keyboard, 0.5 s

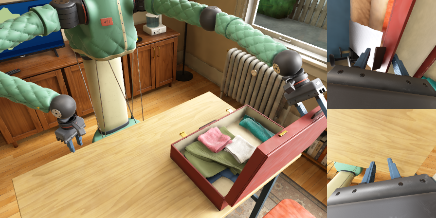R -359 747 674, 0 100 0, -45 0 -90, 33. L 511 511 585, 44 61 -66, -36 79 50, 58. Base. Camera 939, 0 63 78, 100 -1 0

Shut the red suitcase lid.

L> a17 f1 w26 x3
